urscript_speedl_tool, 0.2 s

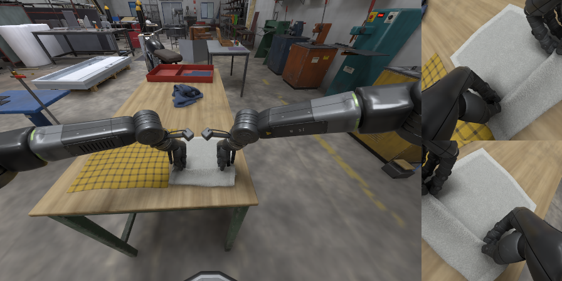R 43 432 336, -7 95 -29, -23 27 93, 0, tips 17 36 125, 21 52 126, 8 50 125, -12 47 122, -27 49 109. L -111 433 335, 7 95 -29, -22 -27 -94, 0, tips 16 -37 125, 22 -52 126, 7 -51 126, -13 -47 122, -28 -49 109. Base. Camera 1269, 0 67 74, 100 0 0

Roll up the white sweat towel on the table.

speedl(in_tool([0.008, -0.032, -0.021, 0.28, 0.07, 0.02]), a=5) # right
rq_move(255) # right
set_thumb([0.000, 0.000, 0.000]) # right
set_index([0.000, 0.000, 0.000]) # right
set_middle([0.000, 0.000, 0.000]) # right
set_ring([0.000, 0.000, 0.000]) # right
set_little([0.000, 0.000, 0.000]) # right
speedl(in_tool([0.008, 0.029, -0.023, -0.31, 0.07, -0.03]), a=5) # left
rq_move(255) # left
set_thumb([0.000, 0.000, 0.000]) # left
set_index([0.000, 0.000, 0.000]) # left
set_middle([0.000, 0.000, 0.000]) # left
set_ring([0.000, 0.000, 0.000]) # left
set_little([0.000, 0.000, 0.000]) # left
set_base([0.000, 0.000, 0.00])
